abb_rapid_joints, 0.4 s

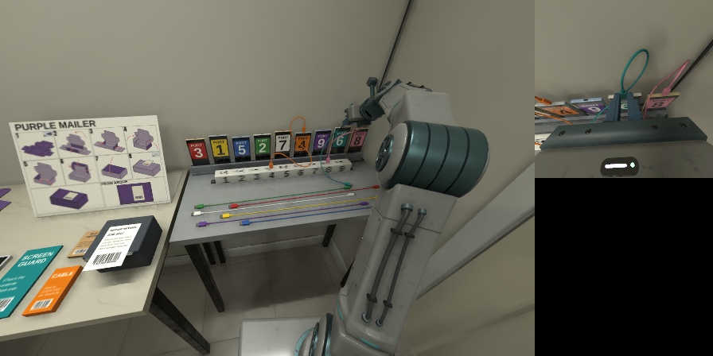R joints 27 21 2 74 36 43 -49, 708 -201 199, 78 9 -61, 12 -99 0, 11. Torso joints 219. Head -2 38. Camera 10 147 464, 79 -3 -61, -3 -100 0
MoveAbsJ [26.9,21.0,2.5,74.2,35.9,43.4,-49.4], vmax, fine, tool0;
g_MoveTo 10.8;
Set_torso [219.2];
Set_head [-1.9,37.8];

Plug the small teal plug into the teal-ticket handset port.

MoveAbsJ [26.8,21.6,2.6,74.2,36.0,42.9,-49.5], vmax, fine, tool0;
g_MoveTo 0.0;
